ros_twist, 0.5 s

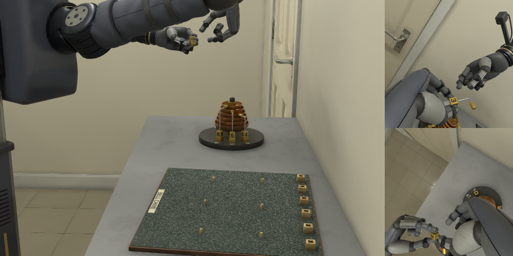R 483 -270 293, -26 79 -55, 50 -37 -78, 11, tips 15 28 124, 16 66 125, 6 43 74, -10 40 66, -21 39 60. L 472 -219 261, -38 -90 -23, -91 40 -5, 3, tips 16 -33 124, 17 -57 126, 6 -45 63, -10 -43 56, -22 -42 50. Base. Camera -826 -1229 491, 76 59 -29, 61 -79 0

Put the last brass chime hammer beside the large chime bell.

right_twist: {linear: {x: 0.001, y: 0.013, z: -0.001}, angular: {x: -0.04, y: 0.52, z: -0.33}}
right_gripper: {position: 0.011}
right_thumb: {thumb_x: 0.000, thumb_y: 0.000, thumb_z: 0.000}
right_index: {index_x: 0.000, index_y: 0.000, index_z: 0.000}
right_middle: {middle_x: 0.000, middle_y: 0.000, middle_z: 0.000}
right_ring: {ring_x: 0.000, ring_y: 0.000, ring_z: 0.000}
right_little: {little_x: 0.000, little_y: 0.000, little_z: 0.000}
left_twist: {linear: {x: 0.002, y: 0.003, z: 0.016}, angular: {x: 0.08, y: -0.55, z: 0.27}}
left_gripper: {position: 0.000}
left_thumb: {thumb_x: 0.000, thumb_y: 0.000, thumb_z: 0.000}
left_index: {index_x: 0.000, index_y: 0.000, index_z: 0.000}
left_middle: {middle_x: 0.000, middle_y: 0.000, middle_z: 0.000}
left_ring: {ring_x: 0.000, ring_y: 0.000, ring_z: 0.000}
left_little: {little_x: 0.000, little_y: 0.000, little_z: 0.000}
cmd_vel: {linear: {x: 0.000, y: 0.000}, angular: {z: 0.000}}
